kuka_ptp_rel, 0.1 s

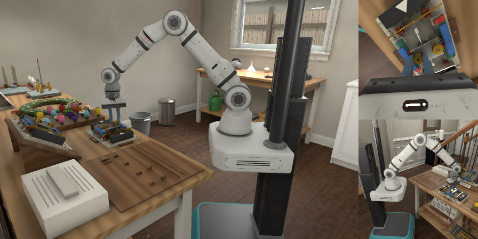R joints 4 37 95 0 48 64, 628 -45 60, 0 0 -100, 93 37 0, 21. Torso joints 406. Base. Camera 257 1040 459, 5 -94 -33, -100 -6 0

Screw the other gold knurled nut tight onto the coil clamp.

PTP_REL {A1 0.01, A2 0.00, A3 0.01, A4 0.02, A5 -0.01, A6 12.92}
GRIP(0.0)
